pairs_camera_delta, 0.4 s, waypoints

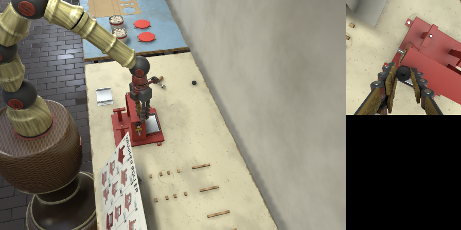R -142 -1 1312, -4 67 74, -71 -54 45, 27. Base. Camera 1176, 4 -67 -74

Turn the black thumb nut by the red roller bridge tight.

position x=+0 y=+0 z=+0 rotation rx=-0.4 ry=+5.1 rz=+5.7 grip=-9 | base forward=+0 left=+0 turn_left=+0.0
